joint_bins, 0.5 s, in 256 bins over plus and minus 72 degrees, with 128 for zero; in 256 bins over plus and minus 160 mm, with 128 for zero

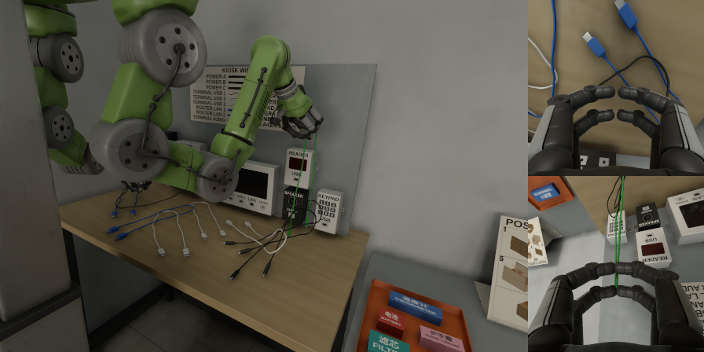R joints 17 -22 75 102 120 148 28, 485 -321 1247, 64 -20 -74, 27 96 -2, 0, tips 18 -6 130, 18 5 131, -18 7 130, -18 -6 131. L joints 31 -20 60 62 137 125 25, 424 398 923, 4 1 -100, -17 98 0, 3, tips 18 10 130, 18 -9 131, -18 -9 130, -18 9 131. Torso joints 817. Base. Camera -247 -581 1336, 85 46 -28, 49 -87 6

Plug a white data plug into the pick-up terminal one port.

127 127 127 129 127 128 129 0 128 128 128 128 128 128 128 128 128 128 128 128 128 128 128 128 128 128 128 5 128 128 128 128 128 128 128 128 128 128 128 128 128 128 128 128
